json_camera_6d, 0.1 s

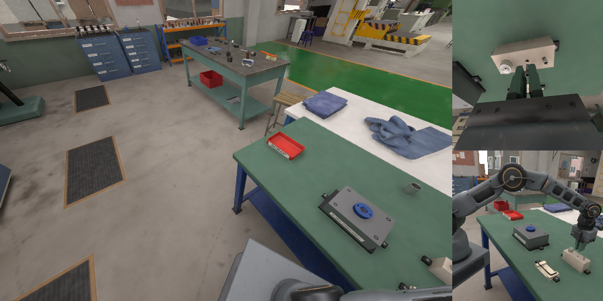R 780 387 435, 0 68 74, 57 61 -56, 9. Base. Camera 684, 0 -68 -73
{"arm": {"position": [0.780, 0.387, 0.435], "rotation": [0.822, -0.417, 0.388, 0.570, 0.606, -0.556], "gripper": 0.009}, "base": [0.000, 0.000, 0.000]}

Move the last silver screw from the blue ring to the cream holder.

{"arm": {"position": [0.779, 0.389, 0.438], "rotation": [0.822, -0.418, 0.388, 0.570, 0.606, -0.556], "gripper": 0.000}, "base": [0.000, 0.000, 0.000]}
